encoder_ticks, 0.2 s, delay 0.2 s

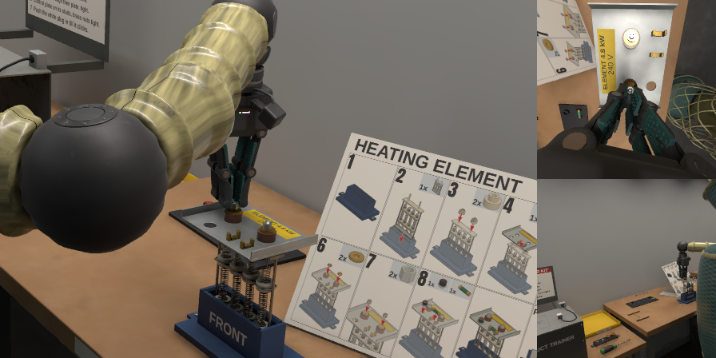R joints 99 54 90 106 97 95 148, 721 -265 217, 1 1 -100, -99 10 -1, 9. Torso joints 594. Camera 169 -1254 646, 49 80 -34, 86 -50 9
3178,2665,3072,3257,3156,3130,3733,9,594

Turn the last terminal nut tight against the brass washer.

3184,2661,3063,3246,3155,3127,3958,0,594
